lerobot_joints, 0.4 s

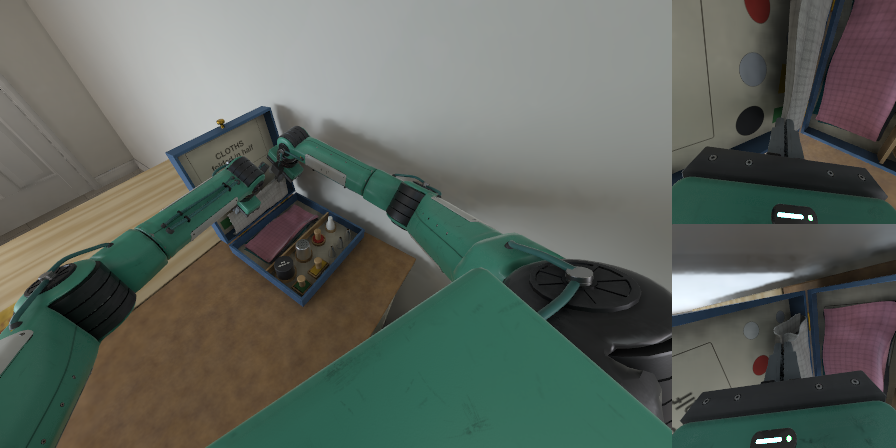R joints 57 26 -49 62 -131 65 -88, 837 -247 946, 49 16 -86, -79 -33 -51, 2. L joints 71 -6 -83 52 39 -80 -7, 763 -76 945, 48 19 -86, -80 -31 -51, 2. Torso joints 731. Base. Head -31 49. Camera 125 -43 1519, 56 -34 -75, -52 -85 0
{"right_j1.pos": 56.9, "right_j2.pos": 25.8, "right_j3.pos": -48.5, "right_j4.pos": 62.3, "right_j5.pos": -131.2, "right_j6.pos": 65.0, "right_j7.pos": -87.9, "right_grip.pos": 2, "left_j1.pos": 71.2, "left_j2.pos": -6.3, "left_j3.pos": -83.2, "left_j4.pos": 51.7, "left_j5.pos": 38.9, "left_j6.pos": -80.3, "left_j7.pos": -7.3, "left_grip.pos": 2, "t1.pos": 730.7, "forward.pos": 0.0, "left.pos": 0.0, "turn_left.pos": 0.0, "pan.pos": -31.4, "tilt.pos": 48.6}

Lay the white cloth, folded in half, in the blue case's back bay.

{"right_j1.pos": 55.6, "right_j2.pos": 26.6, "right_j3.pos": -47.9, "right_j4.pos": 64.2, "right_j5.pos": -131.9, "right_j6.pos": 68.7, "right_j7.pos": -87.1, "right_grip.pos": 3, "left_j1.pos": 69.9, "left_j2.pos": -6.1, "left_j3.pos": -82.2, "left_j4.pos": 53.0, "left_j5.pos": 40.6, "left_j6.pos": -81.6, "left_j7.pos": -7.3, "left_grip.pos": 0, "t1.pos": 731.5, "forward.pos": 0.0, "left.pos": 0.0, "turn_left.pos": 0.0, "pan.pos": -31.4, "tilt.pos": 48.6}
